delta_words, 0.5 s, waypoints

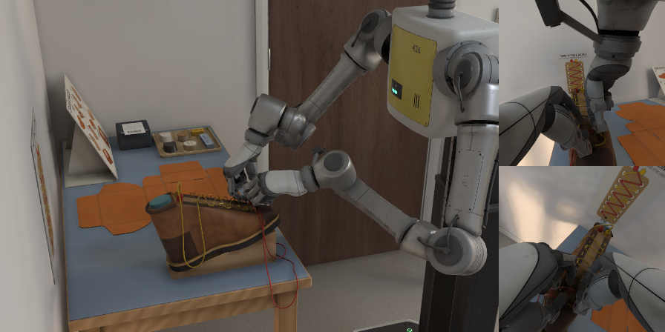R -16 764 1475, 21 98 -4, -94 20 -28, 0, tips 19 45 123, 21 58 124, 7 48 68, -11 46 61. L 1 754 1449, -54 76 37, 83 40 39, 4, tips 17 -36 123, 18 -66 124, 7 -47 80, -11 -43 71. Base. Camera 935, -1 41 91, 100 2 0

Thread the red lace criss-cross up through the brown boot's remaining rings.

R right 0 tipaway 0 open 1t502513494i500489495m500500500r500499500 L left 6 down 11 away 5 ccw 1 open 1t500500500i500500500m500500500r500500500 B500500500
